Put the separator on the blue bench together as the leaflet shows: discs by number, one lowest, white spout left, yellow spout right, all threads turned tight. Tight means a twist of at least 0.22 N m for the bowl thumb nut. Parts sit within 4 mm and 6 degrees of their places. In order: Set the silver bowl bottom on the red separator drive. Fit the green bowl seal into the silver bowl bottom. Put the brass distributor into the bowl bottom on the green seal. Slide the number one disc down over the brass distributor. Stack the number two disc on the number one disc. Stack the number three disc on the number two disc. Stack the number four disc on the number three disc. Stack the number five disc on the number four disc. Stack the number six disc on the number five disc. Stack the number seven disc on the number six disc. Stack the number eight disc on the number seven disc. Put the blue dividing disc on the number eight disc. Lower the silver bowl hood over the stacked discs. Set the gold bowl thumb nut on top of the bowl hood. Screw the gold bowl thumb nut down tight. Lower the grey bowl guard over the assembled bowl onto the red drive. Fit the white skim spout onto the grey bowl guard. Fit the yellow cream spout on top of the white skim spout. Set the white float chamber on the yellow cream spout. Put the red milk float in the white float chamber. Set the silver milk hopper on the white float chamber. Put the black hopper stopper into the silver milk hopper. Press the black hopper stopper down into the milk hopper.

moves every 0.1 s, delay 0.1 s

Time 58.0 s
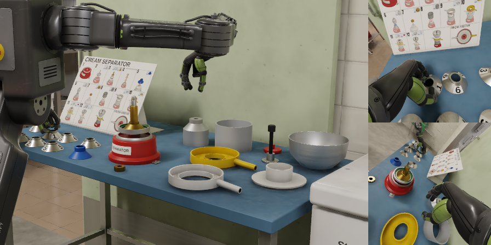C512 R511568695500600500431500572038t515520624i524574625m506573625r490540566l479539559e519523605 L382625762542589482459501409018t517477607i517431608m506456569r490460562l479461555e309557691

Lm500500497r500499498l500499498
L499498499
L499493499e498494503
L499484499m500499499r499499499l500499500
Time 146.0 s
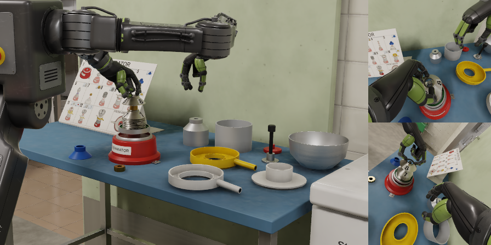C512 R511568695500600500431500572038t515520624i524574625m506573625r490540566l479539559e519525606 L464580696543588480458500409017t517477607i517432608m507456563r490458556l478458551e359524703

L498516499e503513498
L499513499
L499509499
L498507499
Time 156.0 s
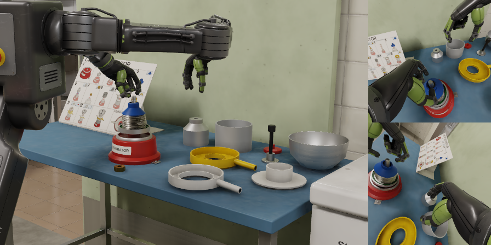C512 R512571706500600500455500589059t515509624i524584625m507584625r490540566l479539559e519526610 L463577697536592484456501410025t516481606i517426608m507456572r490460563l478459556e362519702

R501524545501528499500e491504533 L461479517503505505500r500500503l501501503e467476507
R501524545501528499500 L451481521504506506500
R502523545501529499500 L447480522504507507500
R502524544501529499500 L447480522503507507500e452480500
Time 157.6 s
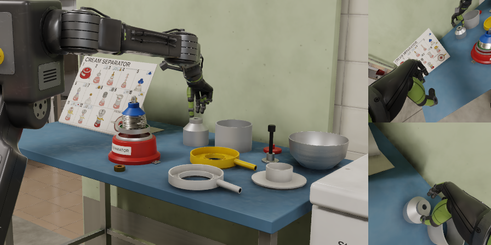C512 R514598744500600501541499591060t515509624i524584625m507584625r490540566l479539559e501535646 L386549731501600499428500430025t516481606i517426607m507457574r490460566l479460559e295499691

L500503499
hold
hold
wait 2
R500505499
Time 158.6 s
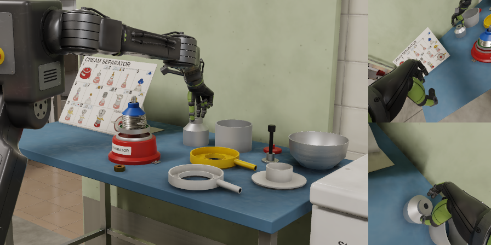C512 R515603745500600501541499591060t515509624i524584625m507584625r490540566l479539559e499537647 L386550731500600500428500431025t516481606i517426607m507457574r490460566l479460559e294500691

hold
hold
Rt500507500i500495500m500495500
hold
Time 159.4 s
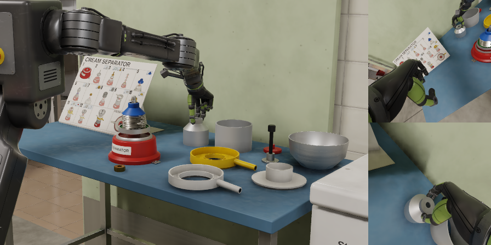C512 R515605744500600501541499591045t515516624i524577625m506577625r490540566l479539559e499538647 L386550731500600500428500431025t516481606i517426607m507457574r490460566l479460559e294500691

Ri500495500m500495500
Ri500501500m500495500
Rm500495500
Rt501505500i500498500m500499500
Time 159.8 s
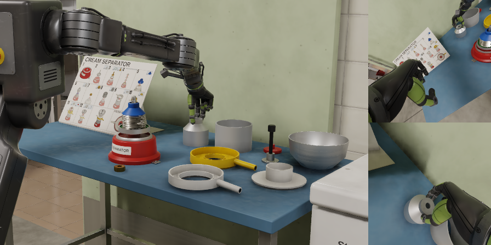C512 R515605744500600501541499591044t515513624i524574625m506572625r490540566l479539559e499538647 L386550731500600500428500431025t516481606i517426607m507457574r490460566l479460559e294500691

Rt501514498i499493499m500496498r500500498l500500498
Rt501521496i499489498m500493497r500500497l501500497
Rt501521496m499491497r500500497
Rt501521496i499489498m499489497r500500497l501501497
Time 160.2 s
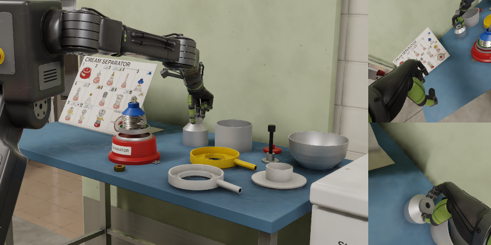C512 R515605744500600501541499591040t515517624i524572625m507572625r490540563l479539557e499538647 L386550731500600500428500431025t516481606i517426607m507457574r490460566l479460559e294500691

Rr500500497
Rl500500498
Rt501514498i499492499m500493498r500501497l500500498
R499497499l500500498
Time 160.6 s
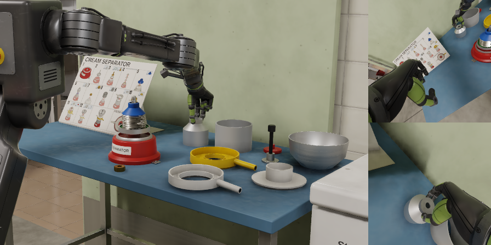C512 R515605744500600501541499591040t515516624i524572625m506571625r490540560l479540554e499538647 L386550731500600500428500431025t516481606i517426607m507457574r490460566l479460559e294500691

R499492499t501515498r500501497l500501498
R500483499
R500468499500498500500
R498455498500495500500r500501499l500501499e508479497
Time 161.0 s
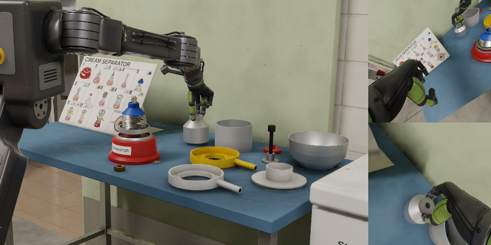C512 R515600744500600501540499591040t515516624i523572626m506570625r490541557l478540552e500537647 L386550731500600500428500431025t516481606i517426607m507457574r490460566l479460559e294500691

R491447492500493500500t501517497i499491498e513474490
R482447484500491500500t501519497i499490498m500493498r499501499l500501499e517476481
R472456474500491500500t501521496i499489497m500492497r499501499e518482476
R464464467499491500500t502520496e517485473
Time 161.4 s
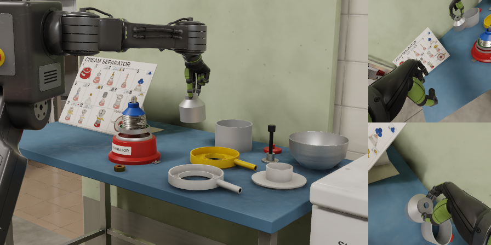C512 R510579740500600501530499595038t514518624i524572626m506569625r490542556l478542551e506526641 L386551731500600500428500431025t516481606i517426607m507457574r490460566l479460559e294500691

R461467465500491500500e515485474
R460471463499492500500e512490475
R460468463499492501500e509487479
R459468463499491501500
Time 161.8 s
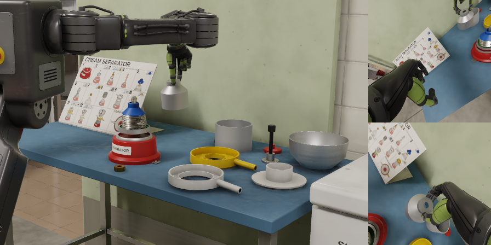C512 R493565724501600501518499598038t514518624i524572625m506569625r490543556l478542551e513520628 L386550731500600500428500431025t516481606i517426607m507457574r490460566l479460559e294500691

R459468464500491501500
R460469464500491501500
R461469465499492500500
R461471466499492500500
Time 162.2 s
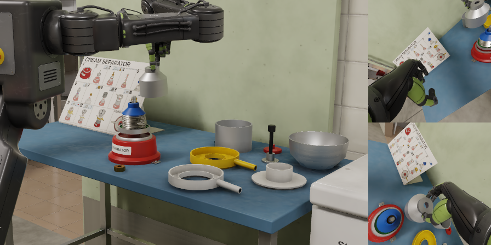C512 R476552709501600502504498600038t514518624i524572625m506569625r490543556l478542551e516516620 L386550731500600500428500431025t516481606i517426607m507457574r490460566l479460559e294500691

R466482470499492501500
R475497477499492501500
R486514487499494501500e502503495
R495527495500496501500e501506496
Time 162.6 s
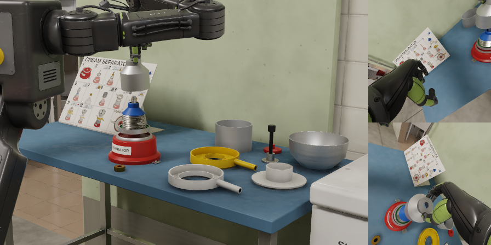C512 R464548697501600501493499600038t514518624i524572625m506569625r490543556l478542551e517513617 L386550731500600500428500431025t516481606i517426607m507457574r490460566l479460559e294500692

R499531499500498500500e502511497
R500529499
R499521499
R499513499
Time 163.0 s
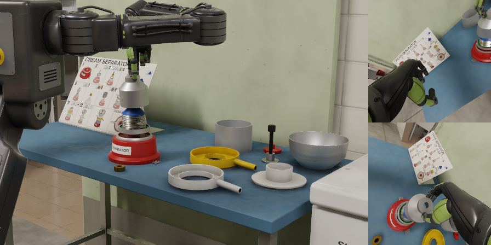C512 R464561697501600500490500600038t514518624i524572625m506569624r490543556l478542551e518517616 L386550731500600500428500431025t516481606i517426607m507457574r490460566l479460559e295500692

R499507499
R499503499
R499500499
hold
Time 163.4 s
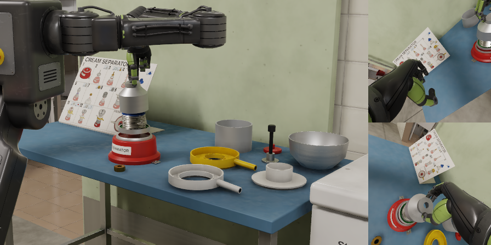C512 R463564697500600501490499600038t514518624i524572625m506569624r490543556l478542551e518519615 L386550731500600500428500431025t516481606i517426607m507457574r490460566l479460559e294500692

hold
R501502500497500502500t504520496i498488497m500493498
R503507501495500504500
R503514501495500504500
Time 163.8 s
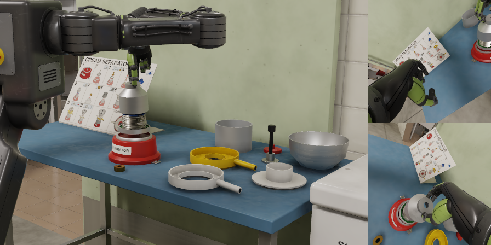C512 R464565697498600498490502600038t515518624i524572625m506569625r490543556l478542551e518519616 L386550731500600500428500431025t516481606i517426607m507457574r490460566l479460559e294500692

R502519500496500503500
R501521500498500502500
R500521499
R499517499500500500500t501520496
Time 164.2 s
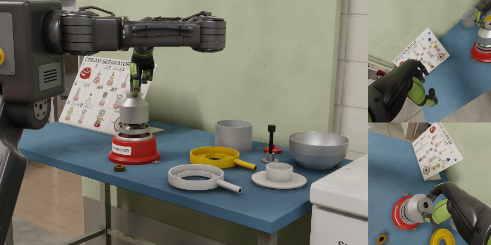C512 R465574698494600493490507599038t516518624i523572625m506569625r490543556l478542551e517522616 L386550731500600500428500431025t516481606i517426607m507457574r490460566l479460559e294500692

R499511499
R499504499
hold
hold
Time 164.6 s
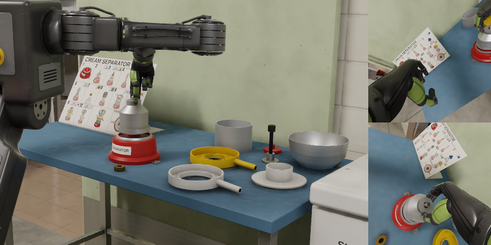C512 R464579698494600493490507599038t515518624i523572625m506569625r490543556l478542551e517524616 L386550731500600500428500431025t516481606i517426607m507457574r490460566l479460559e294500692

Rt500510498i500494499m500497499
R500498499t501500500i500499500m500499500
R500497499t500498500i500502500m500502500
R500495499t500496500i499504500m500504500
R499492499t500493500i500509500m500512500r500499502l500499501
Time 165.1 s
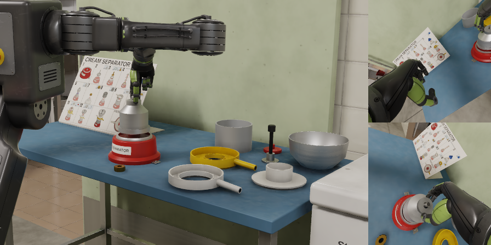C512 R465579698494600493490507599041t515515624i524573625m506570625r490543556l478542551e517524616 L386550731500600500428500431025t516481606i517426607m507457574r490460566l479460559e294500692

R499487499500499500500t500501500i500502500m500505500r501497503l501497503
R499475499500493500500t500504500r500498506l500499504e501489500
R499468496501487499500m500498500r500499504l501499503e500486496
R495481483501482499500t500503500l501500505
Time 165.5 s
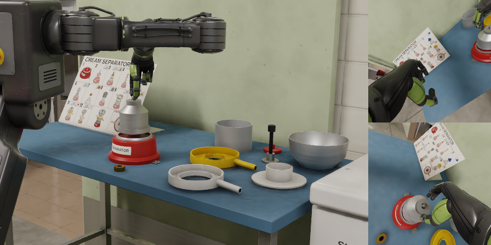C512 R464572697495600492486507599048t515514624i523578625m506577625r490540559l478540553e518522616 L386550731500600500428500431025t516481606i517426607m507457574r490460566l479460559e294500692

R490502469501478500500r500500502
R488516458502475500500r500500502l500500504
R487523452502473500500r500500502l500500502
R486527450502473500500r500500502
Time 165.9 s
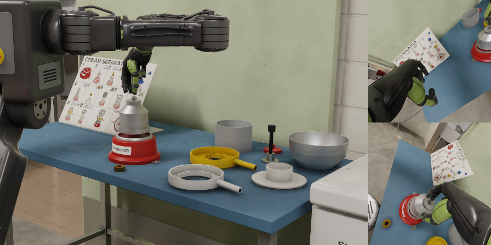C512 R461571686499600494455505589044t515517624i523577625m506576625r490540563l479539558e519522607 L386550731500600500428500431025t516481606i517426607m507457574r490460566l479460559e294500692

R486529452502473500500r500500502
R488534461502472501500r500500502
R492541472502472501500
R496549484502472501500
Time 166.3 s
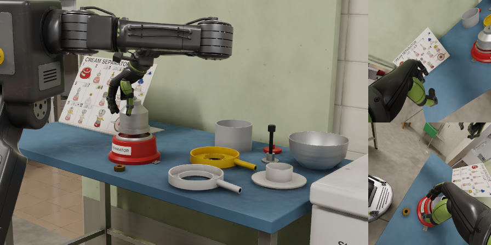C512 R456585666500600497423502564044t515517624i523577625m506576625r490540565l479539559e520525594 L386550731500600500428500431025t516481606i517426607m507457574r490460566l479460559e295500692

R498554493502472500500e498515524
R499551498502475500500
R500544499502479500500
R499530498501487500500
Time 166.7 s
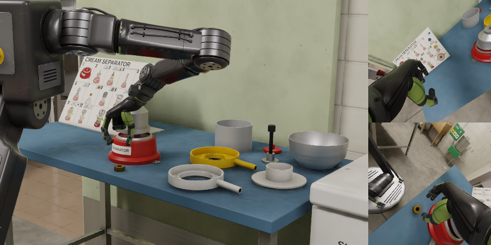C512 R455607662500600500404500528044t515517624i523577625m506576625r490540566l479539559e519531602 L386550731500600500428500431025t516481606i517426607m507457574r490460566l479460559e295500692

R499517498501494500500
R499507499
R500503500
hold
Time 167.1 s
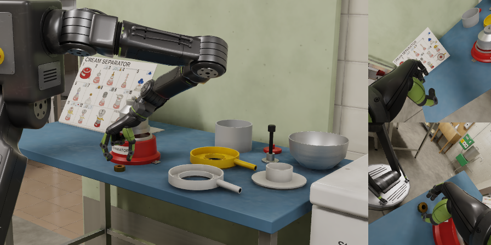C512 R455617662500600501401500516044t515517624i523577625m506576625r490540566l479539559e518536606 L386550731500600500428500431025t516481606i517426607m507457574r490460566l479460559e294500692

hold
hold
hold
R499505499
R499512500
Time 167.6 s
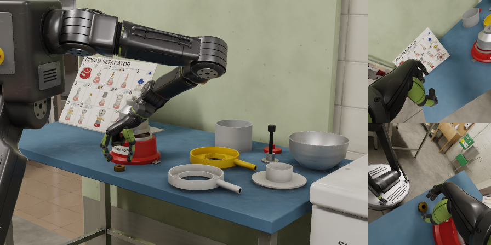C512 R455617662500600501401500516044t515517624i523577625m506576625r490540566l479539559e518536606 L386550731500600500428500431025t516481606i517426607m507457574r490460566l479460559e295500692

R499515500
R500512499
R500507499
hold
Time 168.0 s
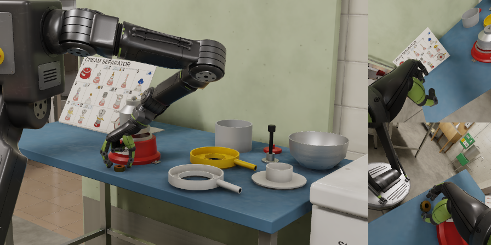C512 R455623663500600501401500516044t515517624i523577625m506576625r490540566l479539559e517539608 L386550731500600500428500431025t516481606i517426607m507457574r490460566l479460559e295500692

hold
Rt500505500i500495500m500496500
hold
Rt500505500i500495500m500496500
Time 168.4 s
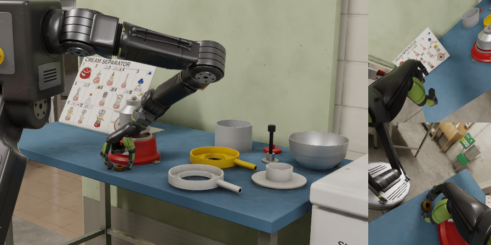C512 R455624663500600501401500516040t515519624i523574625m506574625r490540566l479539559e517539608 L386550731500600500428500431025t516481606i517426607m507457574r490460566l479460559e295500692

Rt500504500i500495500m500496500
Rt500504500i500495500m500496500
Rt500504500i500495500m500496500
Rt500499500i501500500m500496500
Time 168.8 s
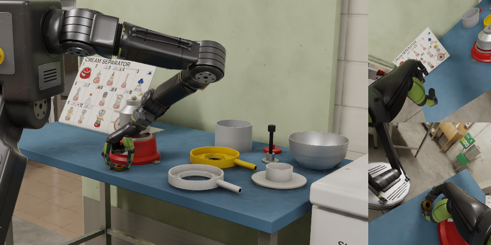C512 R455624663500600501401500516030t515523625i523568626m506569625r490540566l479539559e517539608 L386550731500600500428500431025t516481606i517426607m507457574r490460566l479460559e295500692

Rt500499500m500496501
Rm500496501
Rt500504499i499497499m500500499
Rt500509498i499495499m500499498r500500498l500500499
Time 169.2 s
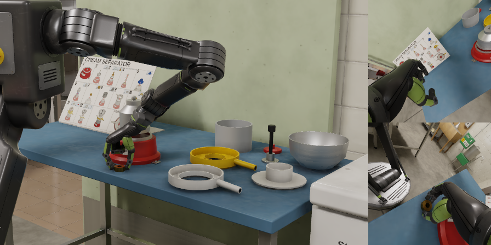C512 R455624663500600501401500516030t515522625i524569626m506566626r490540566l479539559e517539608 L386550731500600500428500431025t516481606i517426607m507457574r490460566l479460559e295500692

Rt500507499i499496500r500500497l501500497
Rt501507499m500497499r500500497
Rt501507499i499496499r500500497l501500497
Rt501508499i500495499r500500497
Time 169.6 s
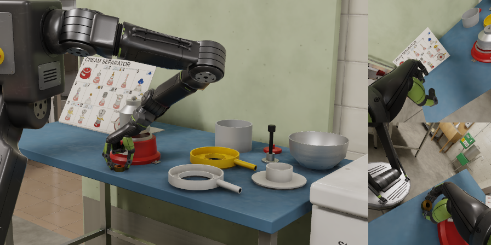C512 R455624663500600501401500516028t515524624i524567626m506566625r490540563l479539557e517539608 L386550731500600500428500431025t516481606i517426607m507457574r490460566l479460559e295500692

Rr500500497l500500498
Rm500497499r500500497l500500498
Rt501508498l500501498
Rr500501498l500501498
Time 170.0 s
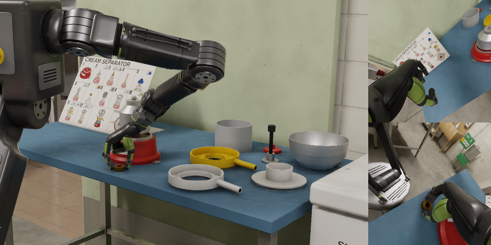C512 R455624663500600501401500516027t515525625i524567626m506566625r490540559l479540554e517539608 L386550731500600500428500431025t516481606i517426607m507457574r490460566l479460559e295500692

Rl500501498
hold
Ri499495498r500501499l500501499
hold
hold
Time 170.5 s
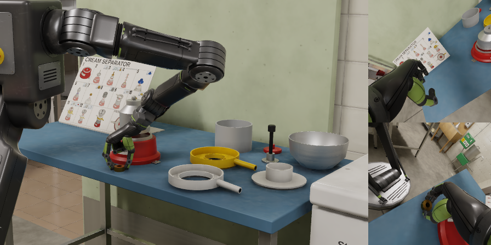C512 R455624663500600501401500516027t515525624i524567626m506566625r490541558l478541552e517539608 L386550731500600500428500431025t516481606i517426607m507457574r490460566l479460559e295500692

Rr499501499
R500495500
R500488500
R500474500500498500500
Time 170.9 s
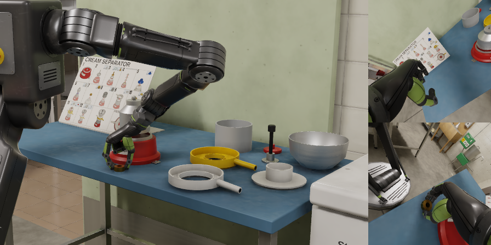C512 R455623663500600501401500516027t515525624i524567625m506566625r490542557l478542551e517539608 L386550731500600500428500431025t516481606i517426607m507457574r490460566l479460559e295500692

R500458499500495500500e504483495
R500445500500492500500t501510498i499494499r500501499l500500499e504479496
R500439501500489500500t501511498m500496499e503480498
R502438510500488500500e501483507
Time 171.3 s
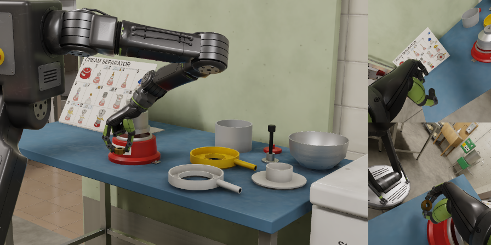C512 R455607663500600501400500509027t515525624i524567625m506566625r490542556l478542551e519532605 L386550731500600500428500431025t516481606i517426607m507457574r490460566l479460559e295500692

R505442523500488500500i499493499m500495499e498486521
R507448535499487500500i499492498e495488534
R509455543499488500500e490487545
R511458548500489499500
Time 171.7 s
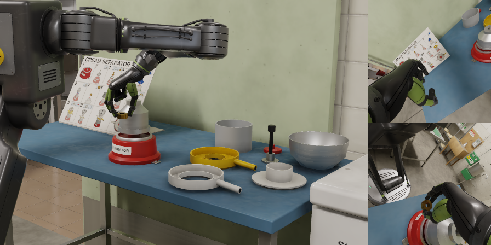C512 R457582672500600501400500490026t515525624i524567626m506566625r490543556l478542551e518526613 L386550731500600500428500431025t516481606i517426607m507457574r490460566l479460559e295500692

R511460547500489499500
R509471540500489500500
R506489530500489500500
R504503518500492499500
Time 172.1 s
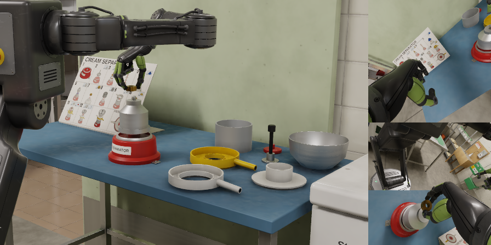C512 R462566692500600501404500474026t515525624i524566625m506566625r490543556l478542551e511521632 L386550731500600500428500431025t516481606i517426607m507457574r490460566l479460559e295500692

R502512507500495499500t502512497i498494498
R501512500
R500506498501499500500
R500502498
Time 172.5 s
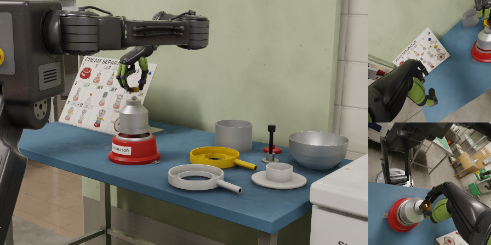C512 R463569697500600500406500465026t515525624i524567625m506566625r490543556l478542551e508523638 L386550731500600500428500431025t516481606i517426607m507457574r490460566l479460559e294500691

hold
hold
hold
R499503500
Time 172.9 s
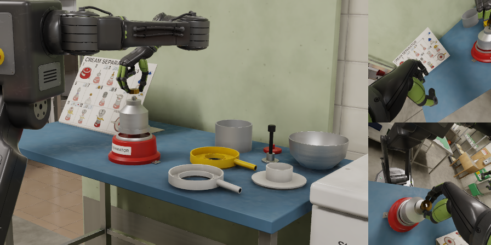C512 R463570697500600501406500465026t516525624i524567625m506566625r490543556l478542551e508523638 L386550731500600500428500431025t516481606i517426607m507457574r490460566l479460559e294500691

R499508500501500500500
R499509499
R500507499
Rt500511498m500496499
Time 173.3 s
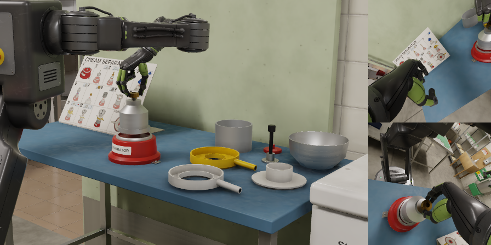C512 R463573697500600502406501465026t516525624i524567625m506566625r490543556l478542551e508524638 L386550731500600500428500431025t516481606i517426607m507457574r490460566l479460559e294500691

R499500499
hold
hold
R500500499499521501500e509497485
R501500499499543501500
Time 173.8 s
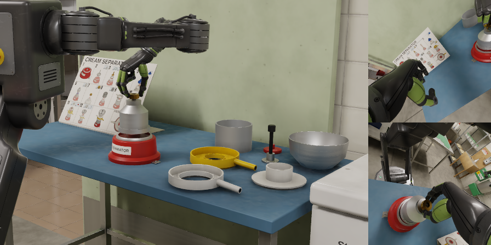C512 R463574697500600502406501465027t516525625i524567625m506566625r490543556l478542551e508525638 L386550731500600500428500431025t516481606i517426607m507457574r490460566l479460559e294500692

R502500498499550500500
R501500498500550500500e516493462
R501500499500548500500
R500500500500544500500
